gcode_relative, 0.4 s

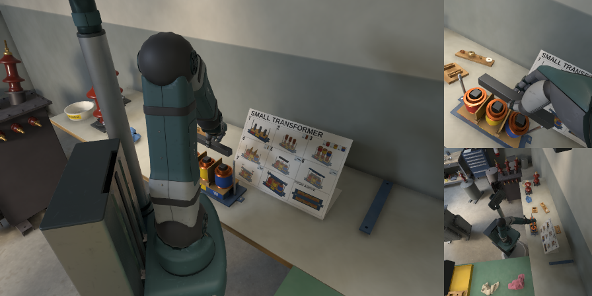R 188 442 223, -26 27 -93, 72 69 0, 18, tips 16 30 125, 21 64 126, 4 63 125. Base. Camera 92 -447 814, 12 81 -57, 98 -18 -4

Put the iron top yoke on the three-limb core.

G91 G1 X-17.7 Y22.5 Z-38.5 A1.2 B0.3 C1.7 S3.2
